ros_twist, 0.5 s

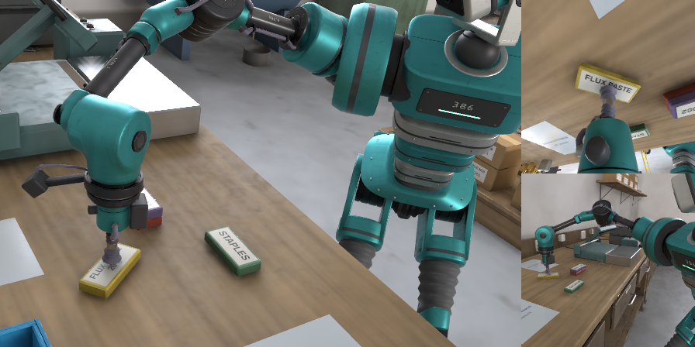R 512 -439 25, 0 0 -100, -87 -49 0, 0. Camera 1122 -187 538, -87 -11 -48, -20 97 14

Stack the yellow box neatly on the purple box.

twist: {linear: {x: 0.001, y: 0.000, z: -0.021}, angular: {x: 0.00, y: 0.00, z: 0.00}}
gripper: {position: 0.000}
